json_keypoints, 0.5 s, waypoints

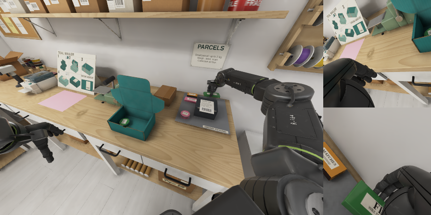R 583 -613 927, 0 0 -100, 87 -49 0, 37, tips 14 13 105, 18 62 105, 3 62 106, -10 62 102, -23 58 92. L 436 196 1036, 0 0 -100, -100 0 0, 81, tips 13 10 103, 18 -89 104, 3 -90 105, -11 -90 102, -24 -88 86. Base. Head -24 40. Camera 131 -36 1346, 70 -31 -65, -41 -91 0
{"right": {"points": [583.2, -613.0, 1046.6, 558.2, -598.8, 926.6, 607.7, -626.8, 926.5], "thumb": [13.5, 12.8, 104.6], "index": [17.8, 62.5, 105.1], "middle": [2.9, 62.2, 105.6], "ring": [-10.3, 62.0, 102.1], "little": [-23.2, 58.2, 92.0]}, "left": {"points": [436.6, 196.3, 1156.1, 386.0, 196.4, 1036.2, 486.6, 196.5, 1036.0], "thumb": [12.7, 10.3, 103.3], "index": [17.7, -89.0, 104.2], "middle": [3.3, -89.5, 105.2], "ring": [-10.5, -90.1, 102.1], "little": [-23.7, -87.9, 85.7]}, "base": [0.0, 0.0, 0.000], "head": [-0.420, 0.700]}

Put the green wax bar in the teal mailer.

{"right": {"points": [544.0, -518.2, 1100.1, 525.9, -507.1, 980.1, 561.9, -529.2, 980.1], "thumb": [13.8, 31.7, 100.9], "index": [17.6, 52.6, 103.2], "middle": [3.1, 55.4, 104.0], "ring": [-10.0, 60.3, 101.6], "little": [-23.2, 58.1, 92.0]}, "left": {"points": [436.2, 196.6, 1156.1, 385.8, 196.5, 1036.1, 486.4, 196.6, 1036.1]}, "head": [-0.418, 0.700]}
